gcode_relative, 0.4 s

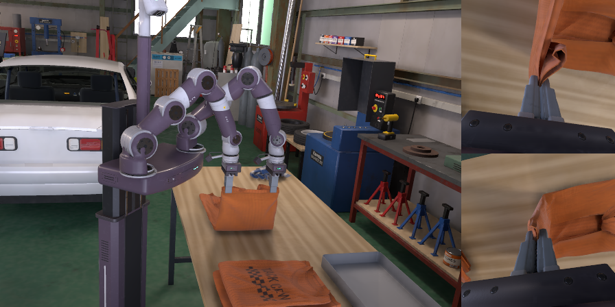R 268 149 1031, 0 0 -100, -61 79 0, 7. L 425 264 1030, 0 0 -100, -61 79 0, 5. Base. Camera 935 -1389 1654, -38 88 -27, 91 41 7

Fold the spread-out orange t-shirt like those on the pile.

T1 G91 G1 X-0.5 Y-1.3 Z0.3 A0.2 B0.1 C0.0 S4.0
T2 G91 G1 X-0.4 Y-1.3 Z0.5 A0.2 B0.1 C0.0 S3.2
M100 (base) -37.9 48.6 0.0
